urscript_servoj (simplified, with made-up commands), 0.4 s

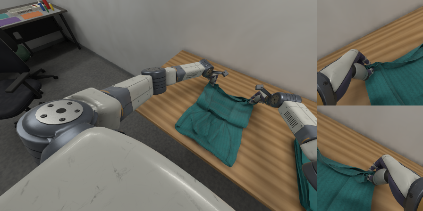R joints 69 11 -78 33 68 -33 28, 800 -109 34, 7 26 -96, 100 1 8, 0, tips 12 41 124, 18 55 126, 7 45 62, -10 43 56, -22 41 51. L joints 66 13 -70 36 60 -36 29, 796 126 33, 8 -26 -96, -100 -1 -8, 0, tips 16 -43 122, 16 -58 125, 6 -45 63, -10 -43 56, -22 -42 51. Torso joints 707. Base. Head 39 54. Camera 107 46 608, 46 37 -81, 63 -78 0
right: servoj([1.2028, 0.1927, -1.3634, 0.5677, 1.1923, -0.5745, 0.4835])
right: rq_move(255)
right: set_thumb([0.012, 0.041, 0.124])
right: set_index([0.018, 0.055, 0.126])
right: set_middle([0.007, 0.045, 0.062])
right: set_ring([-0.010, 0.043, 0.056])
right: set_little([-0.022, 0.041, 0.051])
left: servoj([1.1496, 0.2354, -1.2188, 0.6356, 1.0430, -0.6205, 0.5130])
left: rq_move(255)
left: set_thumb([0.016, -0.043, 0.122])
left: set_index([0.016, -0.058, 0.125])
left: set_middle([0.006, -0.045, 0.063])
left: set_ring([-0.010, -0.043, 0.056])
left: set_little([-0.022, -0.042, 0.051])
set_torso([0.707])
set_base([0.000, 0.000, 0.0000])
set_head([0.6767, 0.9471])

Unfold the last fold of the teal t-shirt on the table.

right: servoj([1.1994, 0.1613, -1.3465, 0.5015, 1.2187, -0.5502, 0.4243])
right: rq_move(209)
right: set_thumb([0.015, 0.023, 0.124])
right: set_index([0.015, 0.070, 0.125])
right: set_middle([0.006, 0.043, 0.074])
right: set_ring([-0.010, 0.040, 0.065])
right: set_little([-0.021, 0.039, 0.059])
left: servoj([1.1498, 0.2104, -1.2152, 0.5871, 1.0417, -0.5897, 0.4973])
left: rq_move(210)
left: set_thumb([0.015, -0.022, 0.125])
left: set_index([0.015, -0.070, 0.126])
left: set_middle([0.007, -0.043, 0.070])
left: set_ring([-0.010, -0.041, 0.064])
left: set_little([-0.021, -0.039, 0.059])
set_base([0.000, 0.000, 0.0001])
